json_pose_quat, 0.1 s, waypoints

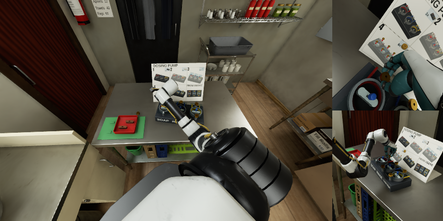R 499 -430 106, 1 1 -100, 81 -59 0, 17, tips 14 31 124, 25 63 126, 6 62 124, -10 41 56, -22 41 51. Base. Head -40 50. Camera 50 -55 682, 49 -41 -77, -64 -77 0
{"arm": {"position": [0.499, -0.430, 0.106], "rotation": [0.003, -0.892, -0.451, -0.005], "gripper": 0.017, "thumb": [0.014, 0.031, 0.124], "index": [0.025, 0.063, 0.126], "middle": [0.006, 0.062, 0.124], "ring": [-0.010, 0.041, 0.056], "little": [-0.022, 0.041, 0.051]}, "base": [0.000, 0.000, 0.000], "head": [-0.698, 0.872]}

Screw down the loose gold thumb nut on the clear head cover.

{"arm": {"rotation": [0.002, -0.994, -0.107, 0.000], "gripper": 0.002, "thumb": [0.019, 0.059, 0.113], "index": [0.021, 0.047, 0.120], "middle": [0.005, 0.052, 0.120], "ring": [-0.010, 0.043, 0.056], "little": [-0.021, 0.041, 0.051]}, "head": [-0.686, 0.873]}
